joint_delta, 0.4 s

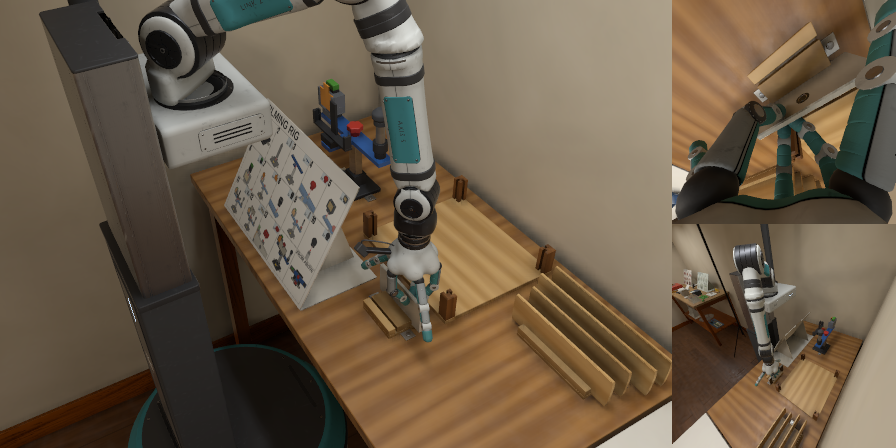R joints 51 58 112 -3 10 -48, 324 -333 72, -1 0 -100, 100 -2 -1, 6, tips 0 -10 147, 112 -37 130, 7 10 146, -7 10 146, -111 -36 130. Torso joints 876. Base. Camera -225 -1072 1024, 36 68 -64, 87 -49 -4

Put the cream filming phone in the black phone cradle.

R500497501500501500510t500529476i489504509m485479480r515479480l510503508 B500500500
